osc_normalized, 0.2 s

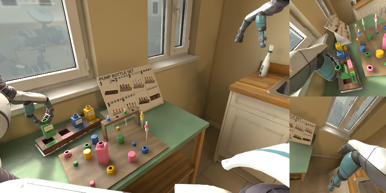R 706 -280 1320, 0 0 -100, 100 0 0, 119, tips 21 -14 152, 30 130 154, 6 130 155. L 755 709 1018, 3 -4 -100, -72 69 -5, 14, tips 21 -40 153, 34 -76 154, 8 -72 154. Base. Camera 36 400 1455, 86 -21 -46, -24 -97 -2

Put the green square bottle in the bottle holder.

[0.000, 0.000, 0.000, 0.000, 0.000, 0.000, -1.00, 0.000, 0.000, 0.000, 0.000, 0.000, 0.000, 0.000, 0.000, 0.000, 0.005, 0.068, -0.089, -0.003, -0.007, -0.081, 0.99, 0.000, 0.000, 0.000, 0.000, 0.000, 0.000, 0.000, 0.000, 0.000, 0.000, 0.000, 0.000]
